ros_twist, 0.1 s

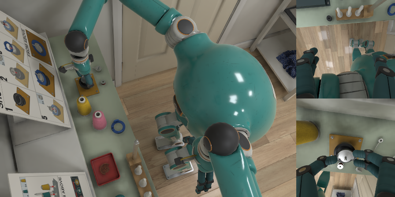R 483 -211 54, 0 1 -100, 29 -96 -1, 33, tips 0 -26 130, 12 23 131, -12 25 131. L 220 247 233, 0 0 -100, 0 -100 0, 126, tips 0 75 145, 12 -74 147, -12 -74 147. Base. Camera 462 362 989, -20 -41 -89, -96 26 9

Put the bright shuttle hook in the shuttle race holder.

right_twist: {linear: {x: 0.004, y: 0.014, z: -0.021}, angular: {x: 0.00, y: 0.00, z: -0.10}}
right_gripper: {position: 0.018}
right_thumb: {thumb_x: 0.000, thumb_y: 0.000, thumb_z: 0.000}
right_index: {index_x: 0.000, index_y: 0.000, index_z: 0.000}
right_middle: {middle_x: 0.000, middle_y: 0.000, middle_z: 0.000}
left_twist: {linear: {x: 0.000, y: 0.000, z: 0.000}, angular: {x: 0.00, y: 0.00, z: 0.00}}
left_gripper: {position: 0.126}
left_thumb: {thumb_x: 0.000, thumb_y: 0.000, thumb_z: 0.000}
left_index: {index_x: 0.000, index_y: 0.000, index_z: 0.000}
left_middle: {middle_x: 0.000, middle_y: 0.000, middle_z: 0.000}
cmd_vel: {linear: {x: 0.000, y: 0.000}, angular: {z: 0.00}}
